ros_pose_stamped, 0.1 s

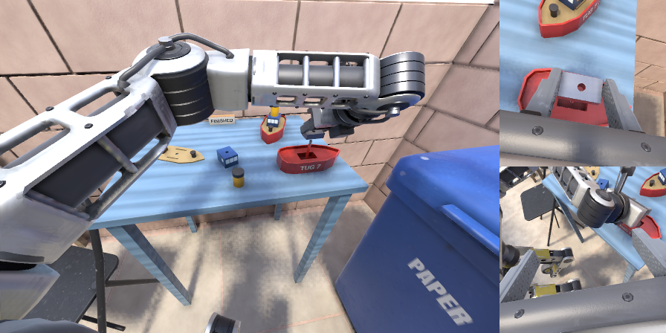R 373 -226 344, 8 80 -60, 99 -13 -5, 110. L 554 -43 117, 68 30 -67, 41 -91 0, 49. Base. Head 15 39. Camera 123 21 314, 75 19 -63, 25 -97 0
right_pose: {position: {x: 0.3735, y: -0.2264, z: 0.3443}, orientation: {x: -0.679, y: -0.582, z: -0.322, w: 0.311}}
right_gripper: {position: 0.1100}
left_pose: {position: {x: 0.5540, y: -0.0426, z: 0.1169}, orientation: {x: -0.893, y: -0.193, z: -0.398, w: 0.085}}
left_gripper: {position: 0.0491}
base: {forward: 0.0000, left: 0.0000, turn_left: 0.000}
head: {pan: 0.254, tilt: 0.684}

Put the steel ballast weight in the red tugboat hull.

right_pose: {position: {x: 0.3733, y: -0.2264, z: 0.3443}, orientation: {x: -0.679, y: -0.582, z: -0.322, w: 0.311}}
left_pose: {position: {x: 0.5537, y: -0.0415, z: 0.1149}, orientation: {x: -0.894, y: -0.189, z: -0.398, w: 0.083}}
left_gripper: {position: 0.0391}
base: {forward: -0.0002, left: 0.0000, turn_left: 0.000}
